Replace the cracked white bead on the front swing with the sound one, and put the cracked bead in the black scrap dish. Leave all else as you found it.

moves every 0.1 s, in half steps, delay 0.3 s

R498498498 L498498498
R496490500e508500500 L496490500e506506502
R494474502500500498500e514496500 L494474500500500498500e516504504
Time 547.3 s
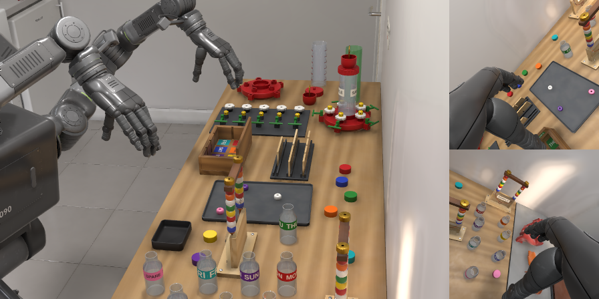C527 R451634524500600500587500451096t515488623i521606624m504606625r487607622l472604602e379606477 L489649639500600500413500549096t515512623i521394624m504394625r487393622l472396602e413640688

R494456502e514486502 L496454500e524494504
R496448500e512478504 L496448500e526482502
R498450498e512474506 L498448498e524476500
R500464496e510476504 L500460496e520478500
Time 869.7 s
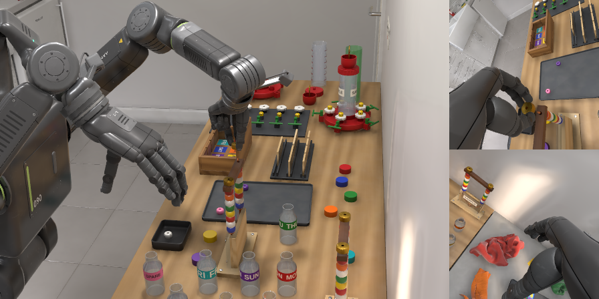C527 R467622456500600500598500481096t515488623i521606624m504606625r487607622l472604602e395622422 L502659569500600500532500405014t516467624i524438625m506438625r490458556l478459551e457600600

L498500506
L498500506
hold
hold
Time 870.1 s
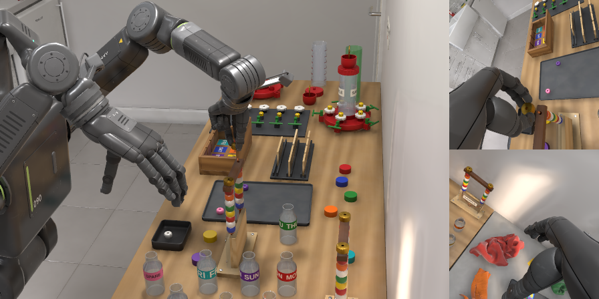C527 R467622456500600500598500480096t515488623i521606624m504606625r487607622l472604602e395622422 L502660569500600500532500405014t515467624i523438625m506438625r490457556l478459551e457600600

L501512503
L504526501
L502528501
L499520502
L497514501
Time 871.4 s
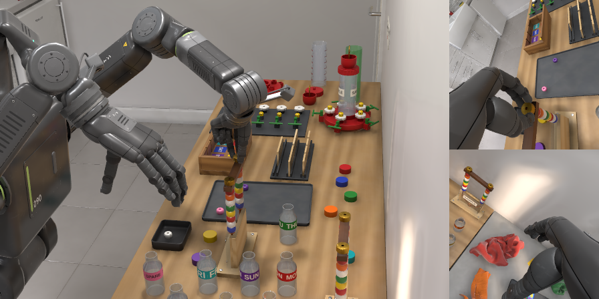C527 R466622456500600500598500481096t515488623i521606624m504606625r487607622l472604602e395622422 L503668569500600500532500405014t514467624i523438625m506438625r490457556l478459551e460603601

L497498501
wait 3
L497498501500546500500t501485495i499508497e488482511
L497498501500592500500t501484495
L496498501500616500500m500507497e471466556
L497498503500616500500i499508498
L497498503500616500500e474484586
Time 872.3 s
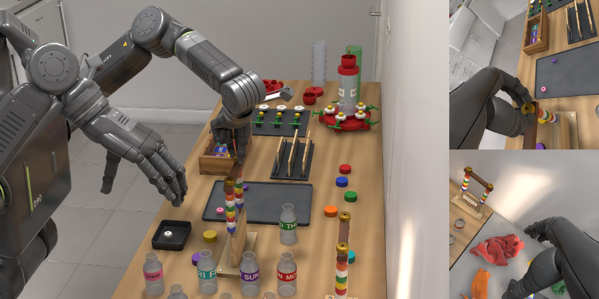C527 R467622456500600500598500481096t515488623i521606624m504606625r487607622l472604602e395622422 L503668569500600500522500402014t515467624i523439625m506438625r490457556l478459551e459602602

L497498503499618502500
L497498503499620502500e479510611
L496498505500618500500
L496498505498618499500e481544618
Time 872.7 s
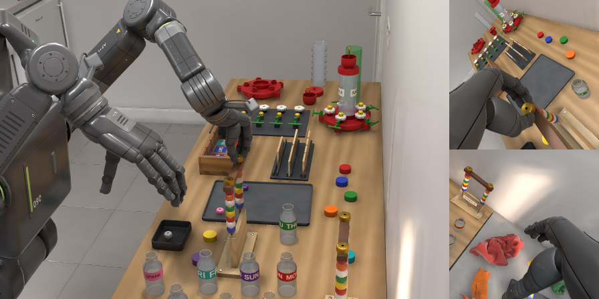C527 R466622456500600500598500480096t515488623i521606624m504606625r487607622l472604602e395622422 L502668569500600500444500417014t515467624i523439625m506438625r490457556l478459551e454597615

L496500505498614499500
L498498506500610500500
L499498504500604500500e492566575
L499498504499598502500
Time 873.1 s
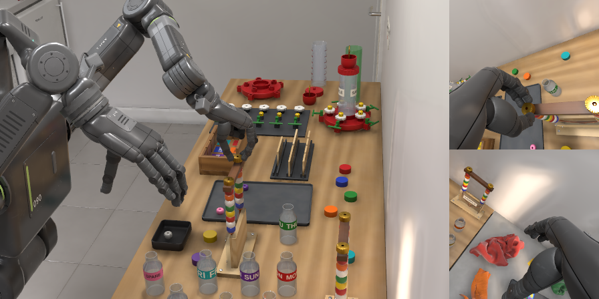C527 R466622456500600500598500481096t515488623i521606624m504606625r487607622l472604602e395622422 L502668569499600500401500487014t515467624i523439625m506438625r490457556l478459551e450602638

L499498502499596502500e516582541
L501500504497596501500
L503500505499596502500
L501500504500594500500
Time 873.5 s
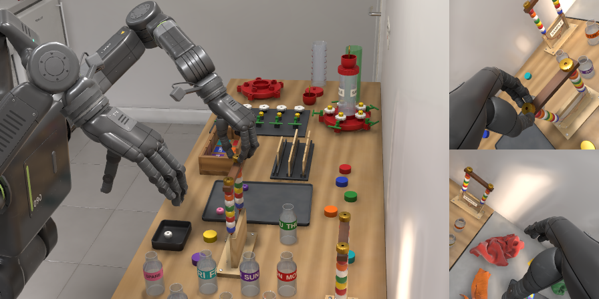C527 R467622457500600500598500481096t515488623i521606624m504606625r487607622l472604602e395622422 L501668569500600501418499558014t515467624i523439625m506438625r490457556l478459551e448615654

L499498502500600500500
L499498502500610500500e552526443
L500498500500618500500
L498498499500620500500
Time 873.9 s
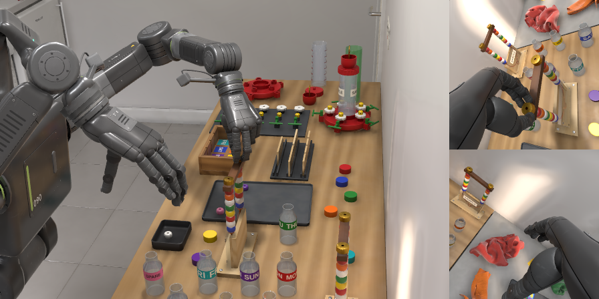C527 R467622457500600500598500480096t515488623i521606624m504606625r487607622l472604602e395622422 L502668570500600501471499596014t515467624i523439625m506438625r490457556l478459551e453628656

L498498499500620500500e555506396
L498498499500620500500
L498498499500592500500
L497498501502548501500
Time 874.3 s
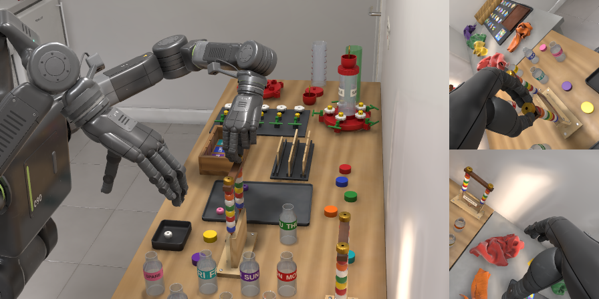C527 R467622457500600500598500480096t515488623i521606624m504606625r487607622l472604602e395622422 L502668570500600500548500588014t515467624i523439625m506438625r490457556l478459551e464634643

hold
hold
hold
Lt500488497i499507498m500505498
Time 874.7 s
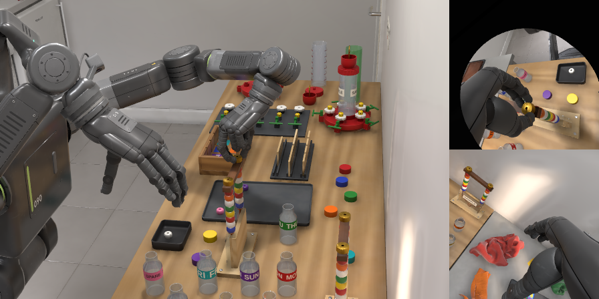C527 R467622456500600500598500480096t515488623i521606624m504606625r487607622l472604602e395622422 L502668569499600499590501544014t515467624i523439625m506438625r490457556l478459551e471634627

Lt500496499i500502499m500502499
Lt500501500i500499500m500499500
L497498501i500498500m500499500
Lt500501500i500498500m500498500
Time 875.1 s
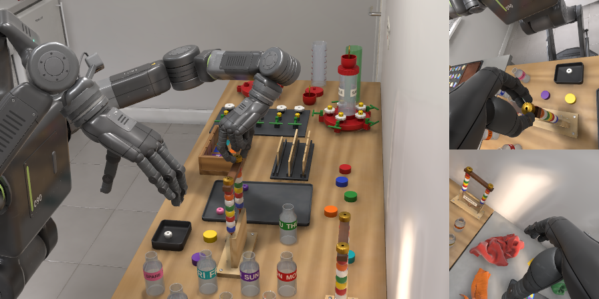C527 R466622456500600500598500481096t515488623i521606624m504606625r487607622l472604602e395622422 L502668570500600500590500543014t515467624i523439625m506438625r490457556l478459551e471634627

Lt500502500i500498500m500498500
Lt500505500i500495500m500495500r500501501l500501501
Lt500505500r500501502
Lr500500505l501502505
Lt500502500r500501504l501501504
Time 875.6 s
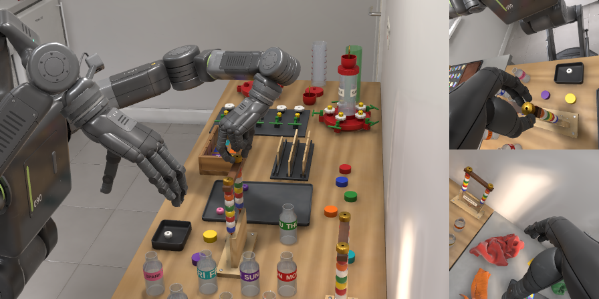C527 R467622456500600500598500481096t515488623i521606624m504606625r487607622l472604602e395622422 L502668570500600500590500543019t515470624i524436625m506435625r490457556l478459551e471634627

L499498502500492500500r500501506
L499498502501454498500l500500502e484492543
L497498503501410498500r500501505
L496498505498386499500r500500502l500500502
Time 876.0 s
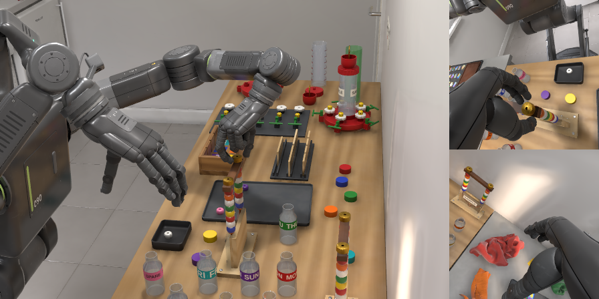C527 R467622456500600500598500481096t515488623i521606624m504606625r487607622l472604602e395622422 L502668570500600500590500544028t515475624i524432625m506431625r490459561l478460555e471634627

L496498505498380499500r500500502e445492604
L497498503498380499500l501500502
L496496501498380499500e439472577
L496498499498390499500e444462555
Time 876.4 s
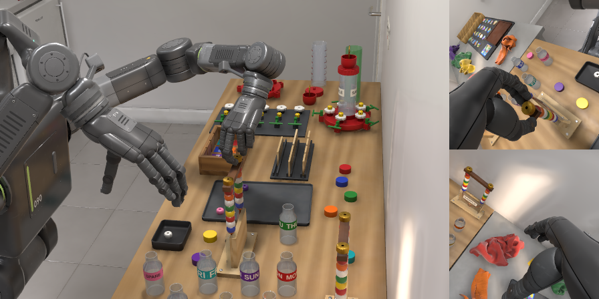C527 R467622456500600500598500481096t515488623i521606624m504606625r487607622l472604602e395622422 L502668570500600501557499582029t515475624i524432625m506431625r490460565l478461557e466634640

L498496499499398497500l500500501
L498496499499406497500
L496498499498408499500e473448500
L496498499498406499500
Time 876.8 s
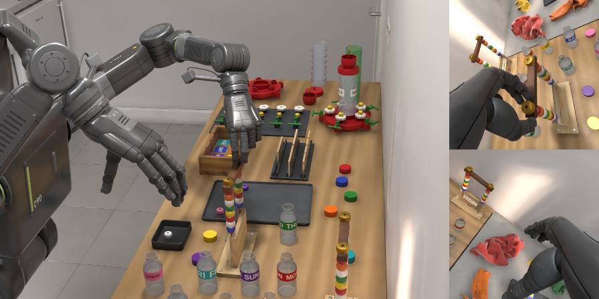C527 R467622457500600500598500480096t515488623i521606624m504606625r487607622l472604602e395622422 L502668570500600501471499596029t515475624i524432625m506431625r490459566l479461559e454628655

L496496499500406500500
L498498499500404500500
L501498498500396500500e508434429
L501498498500388500500
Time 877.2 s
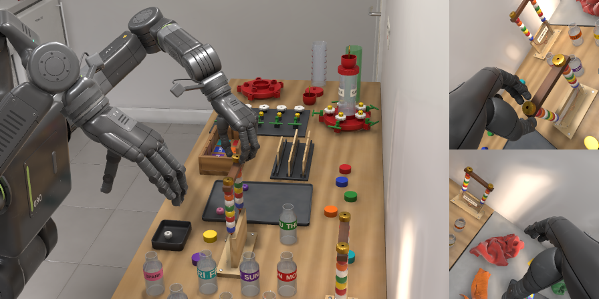C527 R467622457500600500598500481096t515488623i521606624m504606625r487607622l472604602e395622422 L501668570500600500419500559029t515475624i524432625m506431625r490459566l478461559e448618656

L499496497500382500500e517436390
L498498499500382500500
L498498499500380500500e520464380
L500500500500380500500
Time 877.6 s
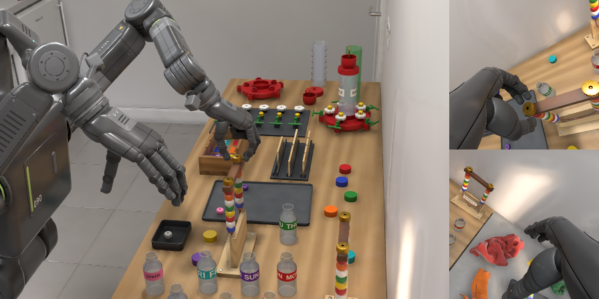C527 R467622457500600500598500481096t515488623i521606624m504606625r487607622l472604602e395622422 L502668570499600500400499499029t515475624i524432625m506431625r490459566l478461559e450606643

L498500499502380501500
L497500501501382503500e524512407
L497500501499380502500
L499498502500380500500
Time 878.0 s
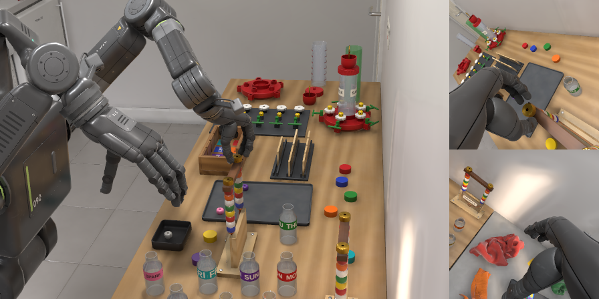C527 R466622456500600500598500481096t515488623i521606624m504606625r487607622l472604602e395622422 L502668569500600500441500419029t515475624i524432625m506431625r490459566l478461559e454598620

L499500504500406500500
L499498504500452500500
L497498503500486500500
hold
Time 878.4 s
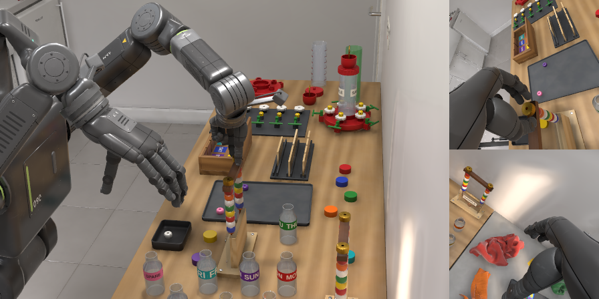C527 R467622456500600500598500480096t515488623i521606624m504606625r487607622l472604602e395622422 L502668569500600500511500401029t515475624i524432625m506431625r490459566l478461559e459602604

hold
Lt500497500i500502500m500502500
Lt500495500i500504500m500504500
Li500504500m500504500
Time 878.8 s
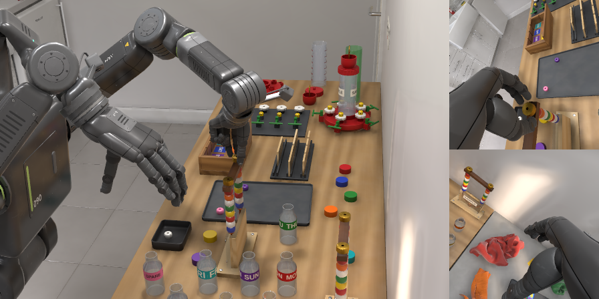C527 R466622456500600500598500481096t515488623i521606624m504606625r487607622l472604602e395622422 L502668569500600500533500405029t515475624i524432625m506431625r490459566l478461559e461604602

Lt500496500i500504500m500504500
Lt500496500i500504500m500504500
Lt500496500i500504500m500504500
Lt500501500m500504500
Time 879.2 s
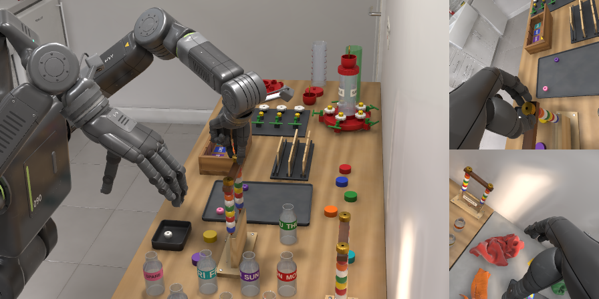C527 R467622456500600500598500480096t515488623i521606624m504606625r487607622l472604602e395622422 L502668569499600500532500405020t515471624i524435625m506435625r490459566l478461559e461604602

Lt500496499i500502500m500501500
Lt501489497i499504499m500503499r500500498l501500498
Lt502482494i499506497m500505497r500500497
L499498502500508500500t502482494i499508497m500507496l501500497e494494498
L499498502498546499500i499509497m499508496r500500497e486480512
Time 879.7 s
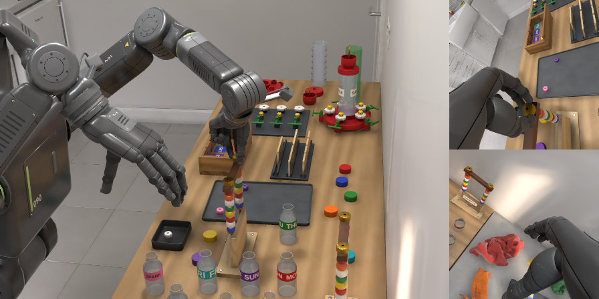C527 R466622456500600500598500481096t515488623i521606624m504606625r487607622l472604602e395622422 L502668569500600500532500405016t515470625i524438626m506438625r490459566l478461559e461604602

L497498501498590499500t501484495r500500497l501500498
L495496503498614499500r500500497l500500498
L496498505501616498500r500500497l500500498e475476572
L499498504500618500500
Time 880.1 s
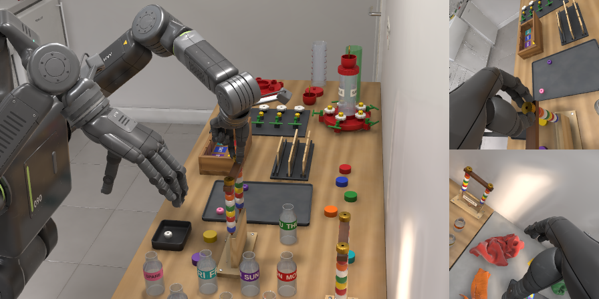C527 R467622456500600500598500481096t515488623i521606624m504606625r487607622l472604602e395622422 L502668569500600499512500401013t516467624i524438625m506438625r490460563l479461556e459603603

L497498503500618500500m500507498r500499497l500499498
L497498503500618500500e479514609
L497498503500618500500
L497498503500618500500i498509497r500499498l500499498e478542613
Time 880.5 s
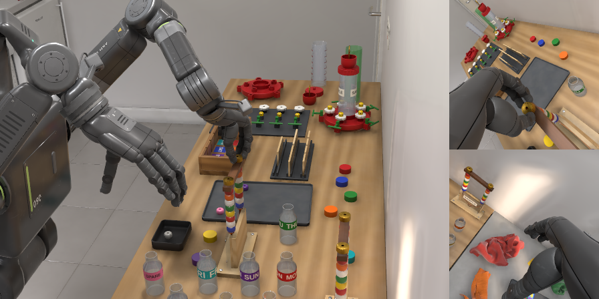C527 R466622456500600500598500481096t515488623i521606624m504606625r487607622l472604602e395622422 L502668569499600500435499424013t515467624i524438625m506439624r490460560l479460554e455598617

L499498504500618500500
L499498504500610500500
L501498504497602501500r499499499e491566573
L501498504497598501500
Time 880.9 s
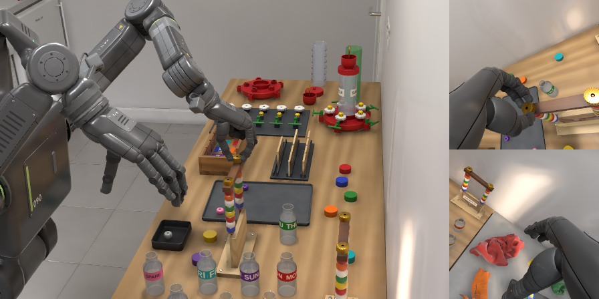C527 R467622456500600500598500481096t515488623i521606624m504606625r487607622l472604602e395622422 L501668569500600501400500498013t515467624i524438625m506439625r490458557l478459552e450604639

L501498503499596502500e510572539
L501498503500594500500
L501500503499596502500
L499498502499598502500
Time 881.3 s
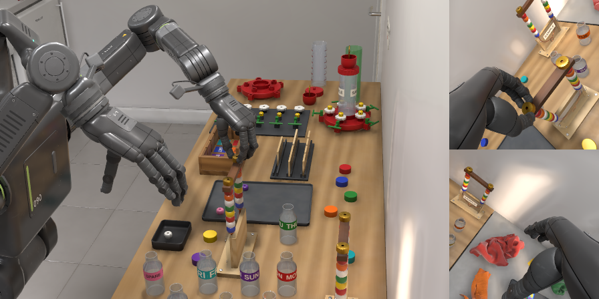C527 R467622457500600500598500481096t515488623i521606624m504606625r487607622l472604602e395622422 L501668569500600501418500558013t515467624i524438625m506439625r490458556l478459551e448616655

L499498502500606500500
L499498502500614500500
L500498500500618500500
L498498499500620500500e558514407
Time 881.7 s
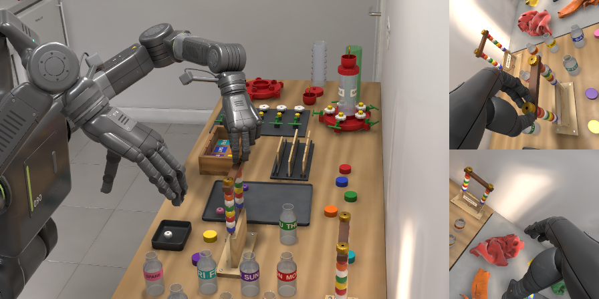C527 R467622457500600500598500480096t515488623i521606624m504606625r487607622l472604602e395622422 L502668570499600501472499596013t515467624i524438625m506439625r490458556l478459551e453628656

L498498499500620500500
L498498499500618500500e544500390
L498498499500586500500
L497498501503542499500
